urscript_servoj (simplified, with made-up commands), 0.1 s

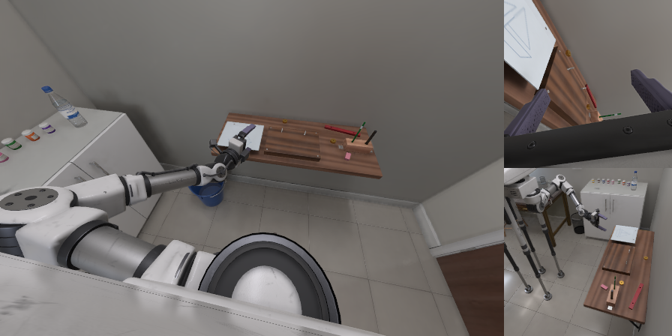R joints -89 100 120 127 -121 28 -50, 747 117 154, 93 -34 -13, 9 -13 99, 110. Torso joints 624. Base. Camera 244 14 625, 60 11 -79, 18 -98 0
servoj([-1.5575, 1.7494, 2.0917, 2.2249, -2.1046, 0.4916, -0.8647])
rq_move(0)
set_torso([0.624])
set_base([0.000, 0.000, 0.0000])

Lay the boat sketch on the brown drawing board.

servoj([-1.5932, 1.7423, 2.1014, 2.2339, -2.1645, 0.4582, -0.8763])
set_torso([0.625])
set_base([0.000, 0.000, -0.0001])
